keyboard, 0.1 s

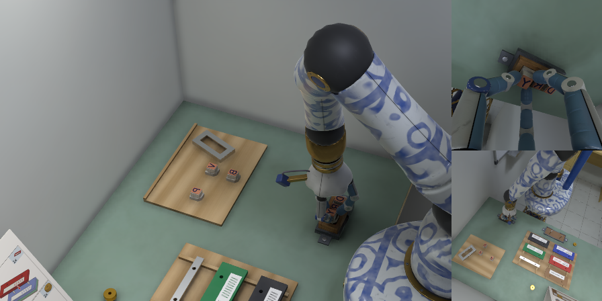R 162 1193 1010, 10 99 4, 46 -8 89, 20, tips 0 -18 146, 16 9 146, -16 9 146. Base. Camera 1247, -3 71 71, 100 5 0

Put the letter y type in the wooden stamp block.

> f1 j1 x15
